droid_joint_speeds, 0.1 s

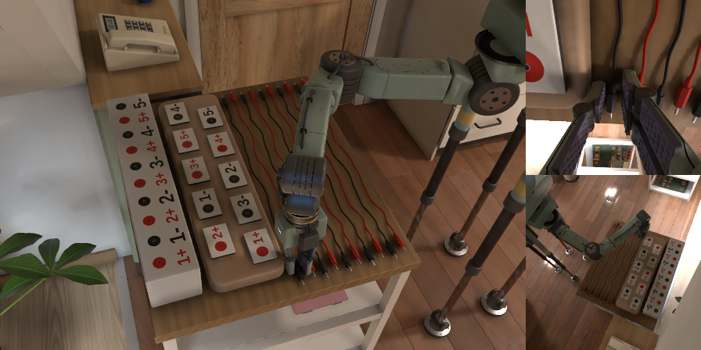R joints 18 94 -82 80 96 -94 -32, 774 245 20, 0 10 -100, -100 -7 0, 18. Torso joints 618. Base. Camera 1041 749 920, -23 -62 -75, -95 30 4

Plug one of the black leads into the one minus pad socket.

[0.00, 0.00, 0.00, 0.00, 0.00, 0.00, 0.00, 1.00, 0.000, 0.000, 0.000, 0.00]
